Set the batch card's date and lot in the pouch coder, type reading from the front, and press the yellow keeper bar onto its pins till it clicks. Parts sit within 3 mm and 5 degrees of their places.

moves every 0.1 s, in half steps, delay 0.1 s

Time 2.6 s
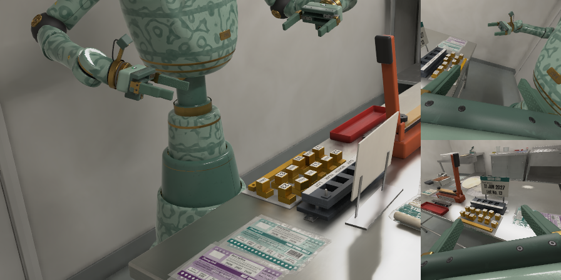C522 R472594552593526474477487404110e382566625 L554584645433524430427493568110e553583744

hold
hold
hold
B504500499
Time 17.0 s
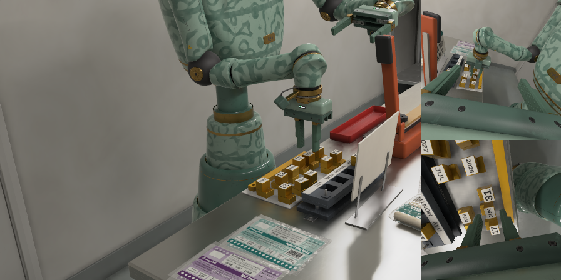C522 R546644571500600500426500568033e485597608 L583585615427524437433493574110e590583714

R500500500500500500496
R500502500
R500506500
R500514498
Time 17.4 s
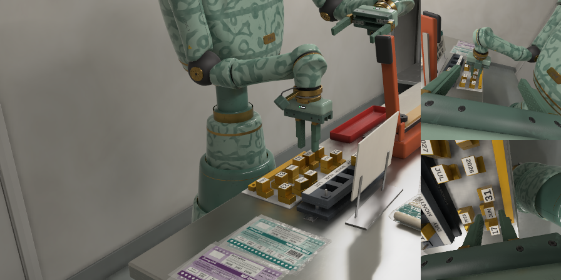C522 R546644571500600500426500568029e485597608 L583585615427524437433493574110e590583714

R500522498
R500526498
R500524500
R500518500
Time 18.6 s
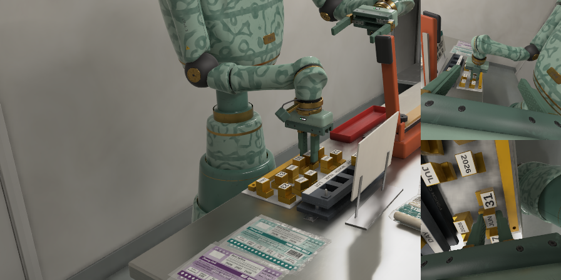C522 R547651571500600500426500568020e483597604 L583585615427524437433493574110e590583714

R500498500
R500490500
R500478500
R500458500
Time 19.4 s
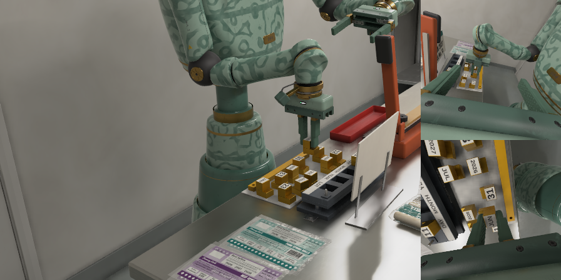C522 R547639569501600500426501568020e486597606 L583585615427524437433493574110e590583714

R542474426501502488500
R546490418501502486500
R546496418501500484500
R540500425501500486500
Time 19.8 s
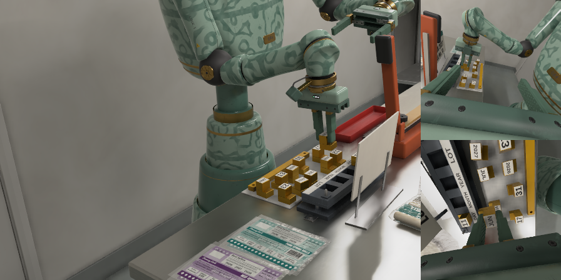C522 R556633554509600501427506568020e493594594 L583585615427524436433493574110e590583714

R535506435501500488500
R523516458499500490500
R510526479
R501524492
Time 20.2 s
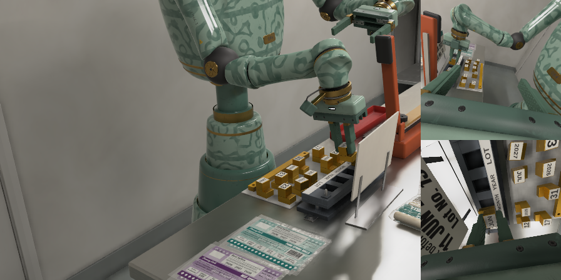C522 R563635541518598503428511568020e496589582 L583585615427524436433493574110e590583714

R500518500
hold
hold
R498498500
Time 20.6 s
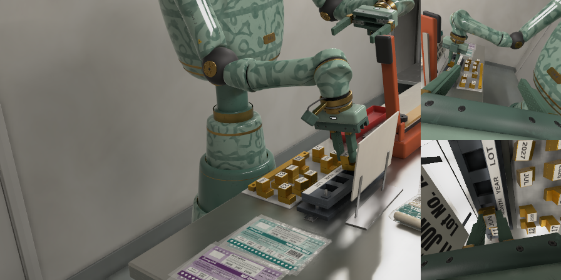C522 R564639540518598502428512568020e495589581 L583585615427524437433493574110e590583714

hold
hold
R500502500
R500508500
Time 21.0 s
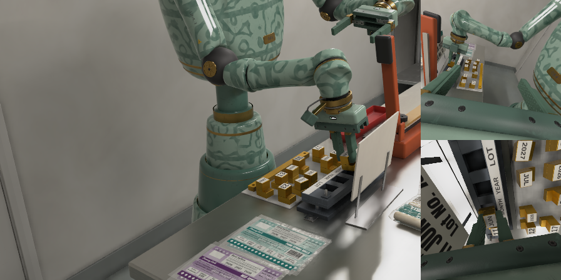C522 R564639540518598502428512568020e495589581 L583585615427524437433493574110e590583714

R498508500502498500500
R498504500
R496502500500500500500
R494502500
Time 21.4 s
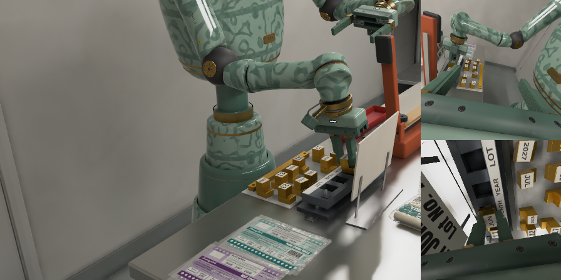C522 R564641540518598503427512568020e495589580 L583585615427524437433493574110e590583714

R494502500498500504500
R496502500499500508500
R498504500499500514500
R500508500497500516500
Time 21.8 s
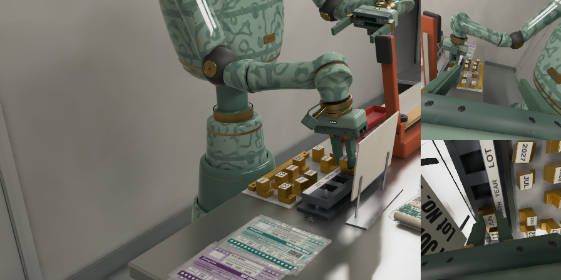C522 R563642540516599502427510568020e496589580 L583585615427524436433493574110e590583714

R500508500497500516500
R500508500499500516500
R500508500499500514500
R500506500499500508500
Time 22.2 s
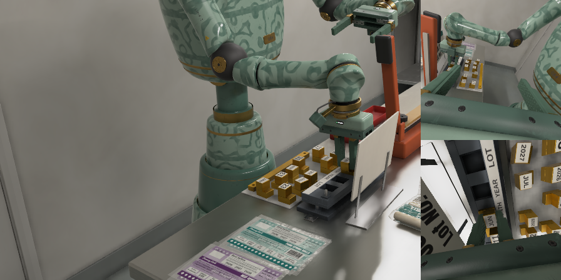C522 R564644540504600501426502568020e501586579 L583585615427524437433493574110e590583714

R500502500498500504500
hold
hold
R500500500500500500513
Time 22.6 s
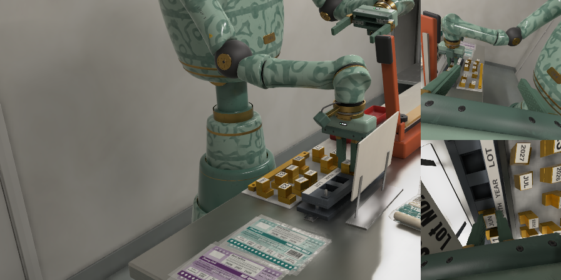C522 R564645540500600500426500567020e503585579 L583585615427524437433493574110e590583714

R500502500
hold
R500496500
R500488500
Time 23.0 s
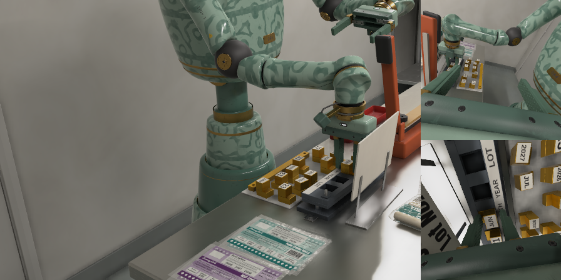C522 R564645540500600500426500567033e503585578 L583585615427524437433493574110e590583714

R498480502
R494468500500494500500
R488462499500484500500
R472472496500460500500
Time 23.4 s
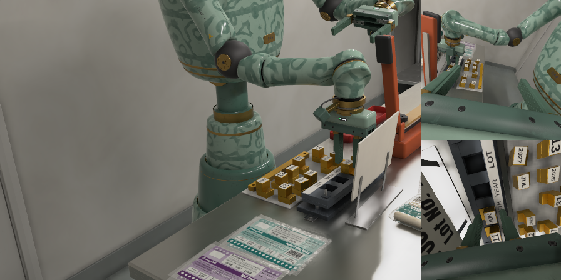C522 R564641540500600500425500566033e503585579 L583585615427524437433493574110e590583714

R455486492500438500500
R445496488502424500500
R441500491502420500500
R441508491500420500500
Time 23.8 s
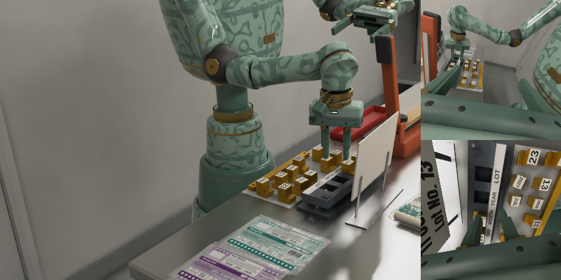C522 R555637538500600500405500530033e494588577 L583585615427524437433493574110e590583714

R443514491500420500500
R443524491500420500500e436500479
R447530490500426500500
R461526493500446500500
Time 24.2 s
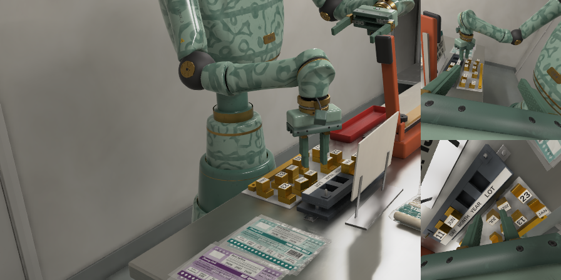C522 R543640536500600500405500470033e480589572 L583585615427524437433493574110e590583714

R476516496500466500500
R488508499502484500500
hold
R500500498500500500500
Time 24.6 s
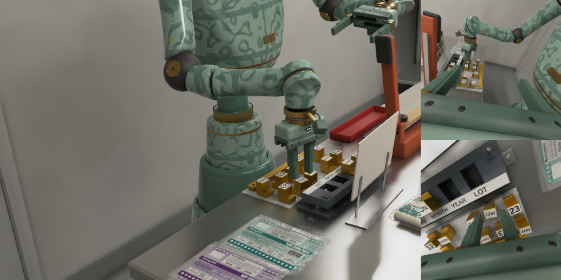C522 R537644535500600500417500444033e473588570 L583585615427524437433493574110e590583714

hold
hold
R500502502
R500506502
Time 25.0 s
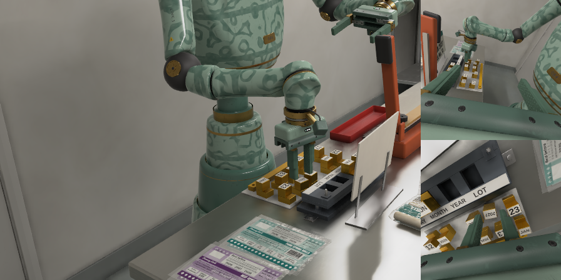C522 R536644535500600500417500444033e473588570 L583585615427524437433493574110e590583714

R500516502
R500522502
R500526502
R500526502
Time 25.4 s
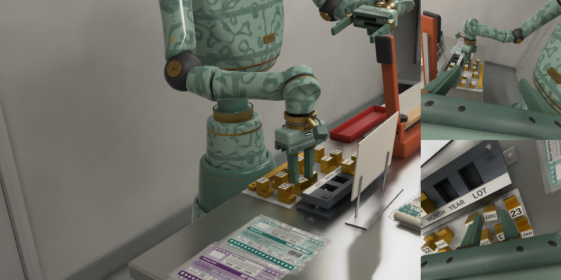C522 R537648536500600500417500444033e473588570 L583585615427524437433493574110e590583714

R500518500
R500510500500500500467
hold
hold
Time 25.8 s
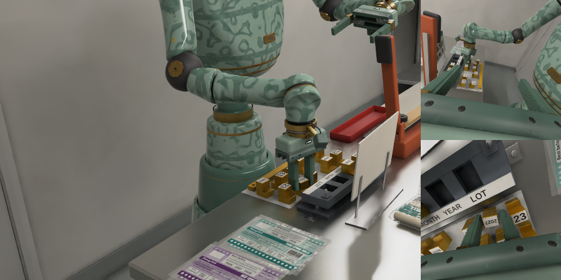C522 R537652536500600500417500444031e474588570 L583585615427524437433493574110e590583714

hold
R498498500
R498490500
R500476500
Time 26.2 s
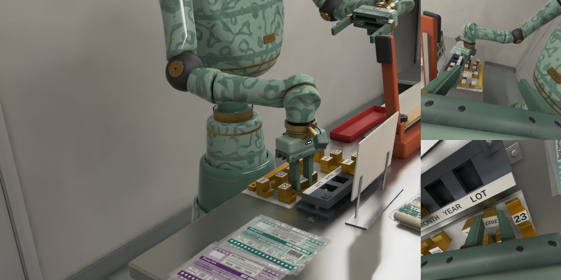C522 R537652536500600500417500444025e474588570 L583585615427524437433493574110e590583714

R500454500500502500500
R502436500500504500500e498500500
R504430500500514500500e506502504
R508434499500530498500
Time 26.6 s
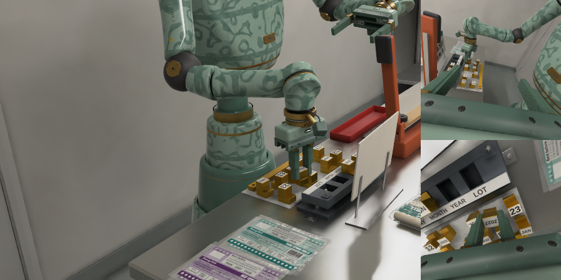C522 R537643536500600500417500445025e473588570 L583585615427524437433493574110e590583714

R514454499502556496500
R518478497502578496500
R520492496504590496500e534510525
R522498496504596496500e539510531
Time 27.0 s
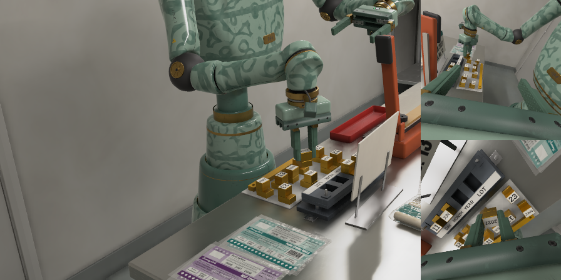C522 R539634535503600500402503481025e477589572 L583585615427524437433493574110e590583714

R524498498506598496500e539508531
R524498498506598496500e538506529
R522498496508600495500e540506529
R522498496508600495500e541504531
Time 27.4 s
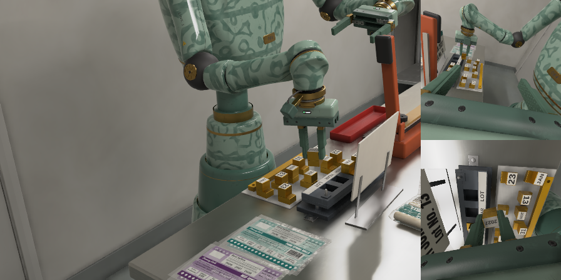C522 R544633534507600501414505552025e485591578 L583585615427524437433493574110e590583714

R524498496510598495500e542500529
R524498496512598495500e544496528
R522498498512598495500
R522498496512598497500
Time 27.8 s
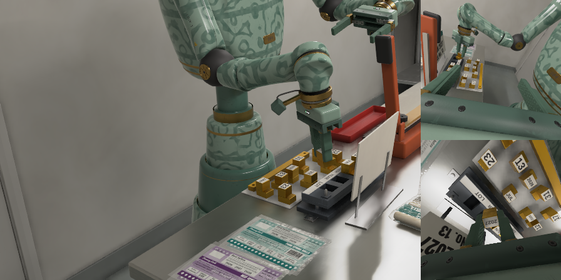C522 R549633533512599502473501596025e495591584 L583585615427524437433493574110e590583714

R522498496514596497500
R522498496514590495500
R518502499512574497500
R512506499510556497500
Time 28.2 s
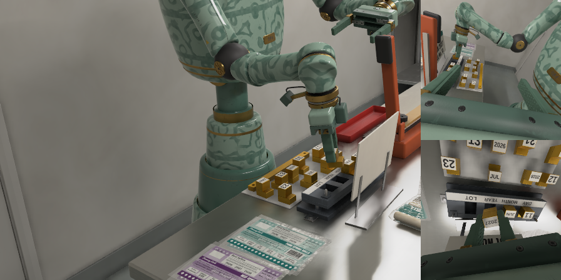C522 R554634532516599502543491590025e504589589 L583585615427524437433493574110e590583714

R506518500506532498500
R502526500502514500500
R500524500500504500500
R500516500
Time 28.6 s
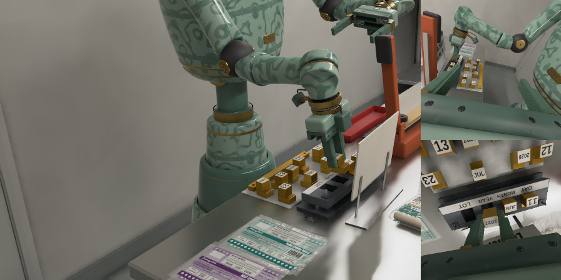C522 R556637532518598502566486574025e506588590 L583585615427524437433493574110e590583714

hold
hold
hold
hold
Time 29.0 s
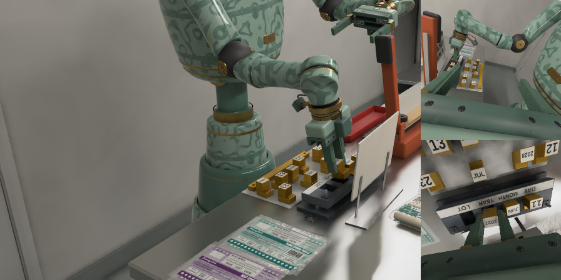C522 R556640532518598502566486574025e505588590 L583585615427524437433493574110e590583714

hold
R498502498
R498506496
R498506496
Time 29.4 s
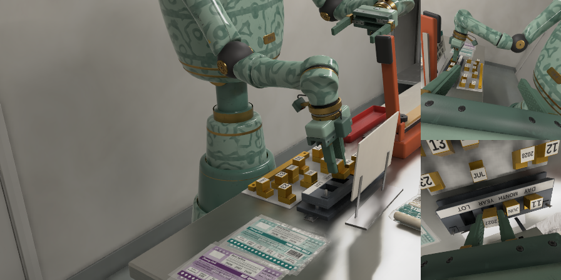C522 R556640532518598502566486574025e505588589 L583585615427524437433493574110e590583714

R498504498500500498500
R494502500
R492502501500502500500
R496502500500502504500
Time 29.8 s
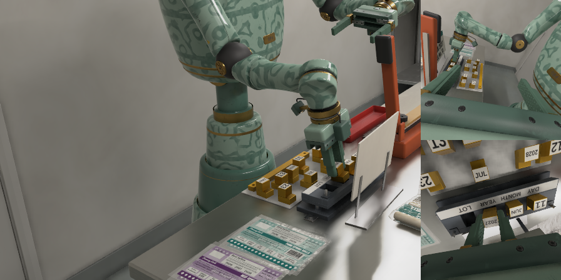C522 R556642531519598502566486574025e504589589 L583585615427524437433493574110e590583714

R498504500499500510500
R500504500497498514500
R500506500497500516500
R500506500497500516500
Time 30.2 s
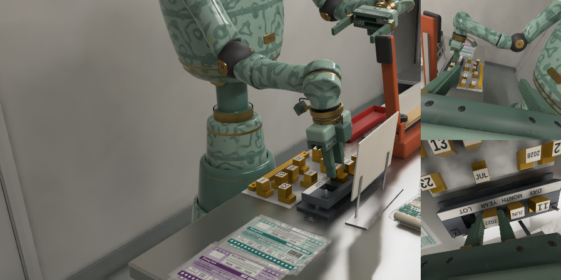C522 R556643531513599502567490574025e505588588 L583585615427524436433493574110e590583714

R502506500499500514500
R502506500499500512500
R500504500
R500502500500500502500
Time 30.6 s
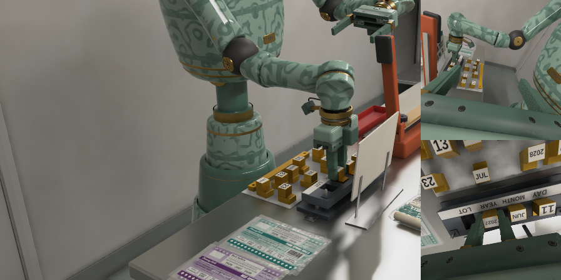C522 R556645531502600500568499574025e508585586 L583585615427524437433493574110e590583714

hold
hold
R500500500500500500510
R500500500500500500509
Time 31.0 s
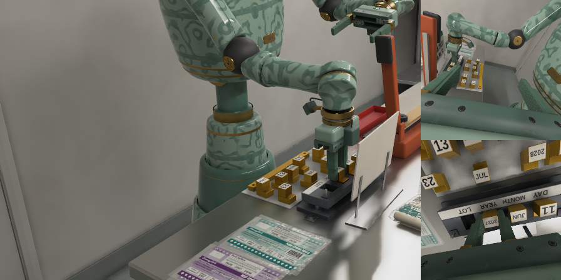C522 R556645531501600500568499574025e508585585 L583585615427524437433493574110e590583714

hold
R500496500
R500488500
R498480500
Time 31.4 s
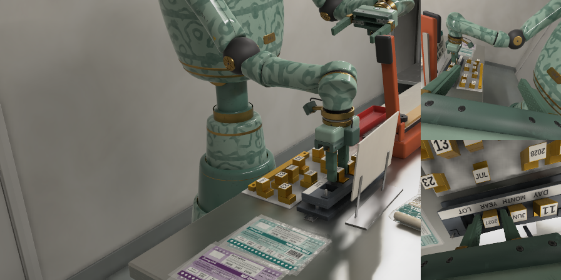C522 R556645531500600500568499574035e509585585 L583585615427524437433493574110e590583714

R494468504500500502500
R483462509502500504500
R459470517504500506500
R434486527509498509500
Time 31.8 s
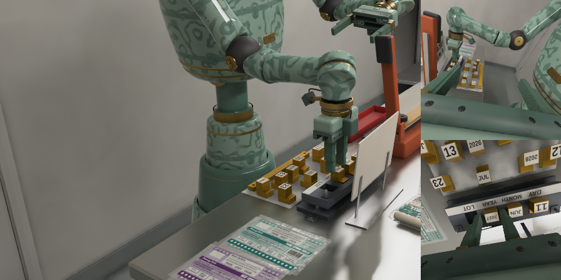C522 R555638532500600501568500574034e510585588 L583585615427524437433493574110e590583714

R419502535511498513500
R415512537511500515500e477518534
R415524537511500515500e460524523
R421532535511498513500e451524516
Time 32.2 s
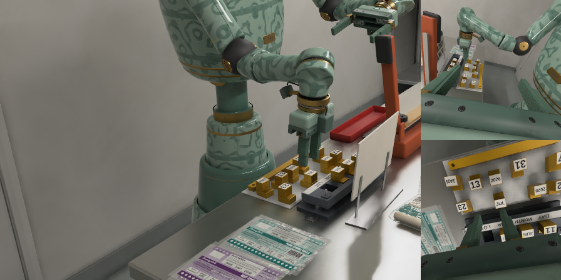C522 R539638538492599508567500574034e507589596 L583585615427524437433493574110e590583714

R444528523509498509500e463516509
R469518513506500505500e480508504
R487508507
hold
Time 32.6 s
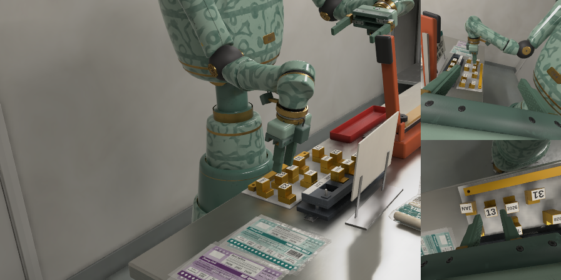C522 R526643544485598514567500575034e499592599 L583585615427524437433493574110e590583714

hold
hold
hold
hold
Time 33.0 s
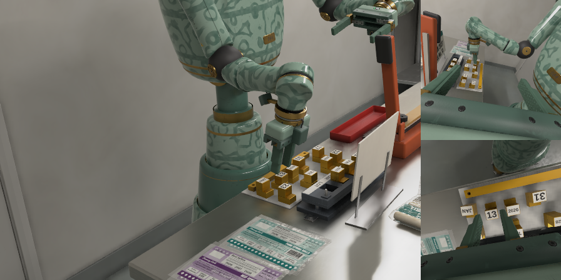C522 R526644544484598514567500574034e499593599 L583585615427524437433493574110e590583714

R502500500
hold
hold
hold
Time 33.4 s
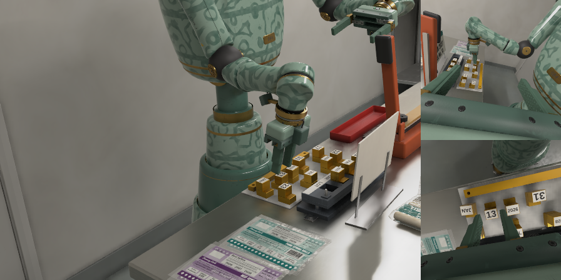C522 R526644544484598514567500574034e499593599 L583585615427524437433493574110e590583714

R500502500
R500508502
R498516502
R498524500500502500500
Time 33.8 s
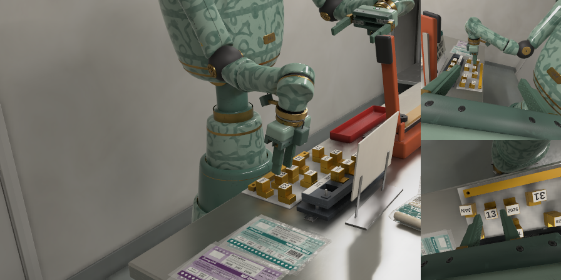C522 R526644544485598514567500574034e498593599 L583585615427524437433493574110e590583714

R500528500
R500526500
R498520500
R498512500498500500466
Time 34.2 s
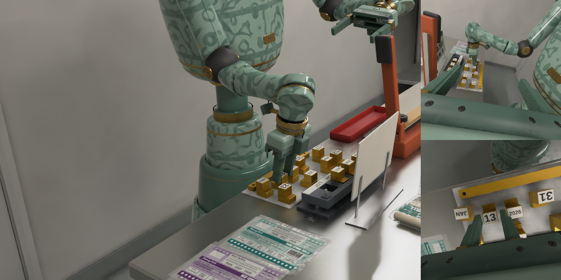C522 R526650544484598515567500574034e496593597 L583585615427524437433493574110e590583714

hold
hold
hold
hold
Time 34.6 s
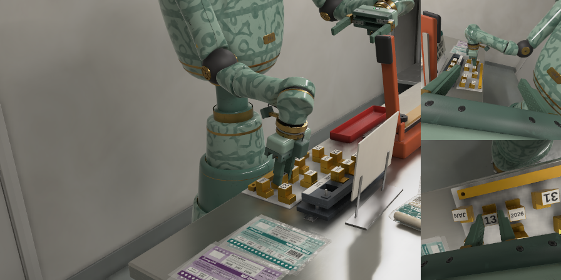C522 R526652544484598514567500574025e495594596 L583585615427524437433493574110e590583714

Re477504484
Re457506467
R498498498e448504458
Re448500454
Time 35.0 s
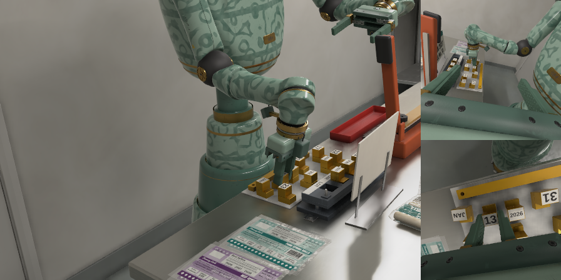C522 R526652544484598514567501574025e490594593 L583585615427524437433493574110e590583714

R500498498e450494450
Re451490446
Re453484442
Re455478437
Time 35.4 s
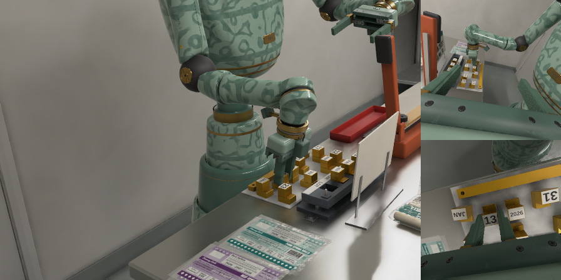C522 R527652544484598514567501574025e480593583 L583585615427524437433493574110e590583714

R500498498e461472435
Re467466434
R500496498500500498500e471464438
R498488498e478470454
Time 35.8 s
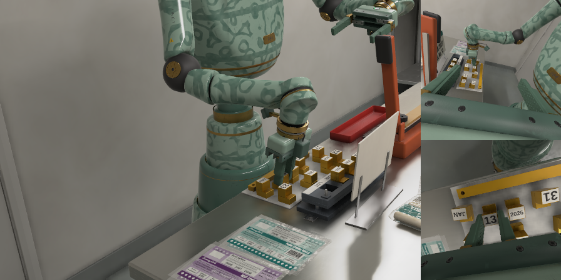C522 R527652544484598514567500574025e471588569 L583585615427524437433493574110e590583714

R498476500e485478469
R500452500
R502430498500496500500
R506426496502484496500
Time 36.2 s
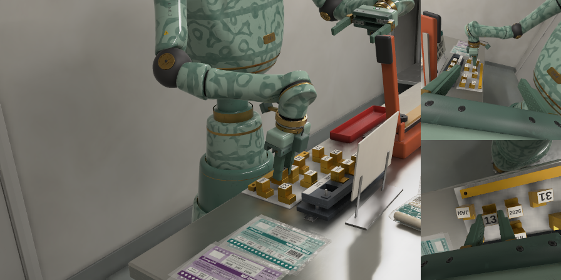C522 R526649545485598514567500574025e467583562 L583585615427524437433493574110e590582714

R507436491503468492500
R513458485503444486500
R520480480502420478500
R524494476500406476500e501508508
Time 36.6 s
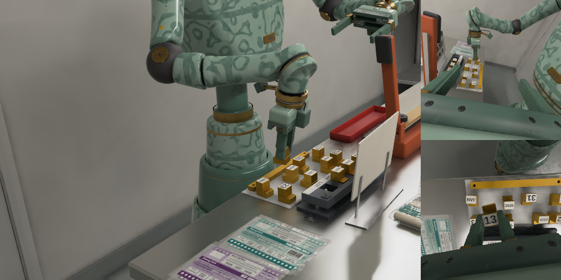C522 R528634542488599512546495588025e465579557 L583585615427524437433493574110e590582714

R526498476496400476500
R526498474492396477500
R526498474490394477500
R526498474486394481500
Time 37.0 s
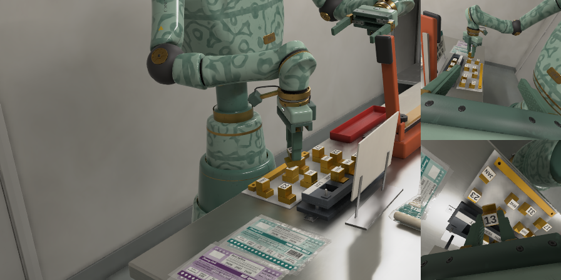C522 R534633537500600505474495596025e465579558 L583585615427524437433493574110e590583714

R526498474482394481500
R526498476481394484500e494496496
R526496476477396486500
R526496476473396486500
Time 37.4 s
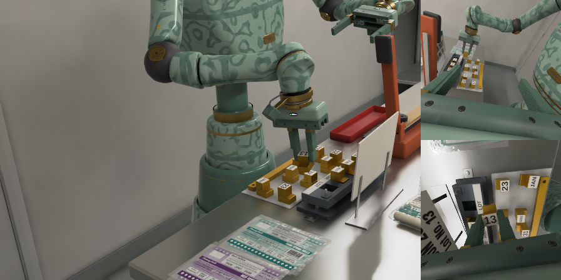C522 R539633531513599499413512548025e464578556 L583585615427524437433493574110e590583714

R526496474471396488500
R524498474467400491500
R524496476465404493500
R520498480469420494500e496494494
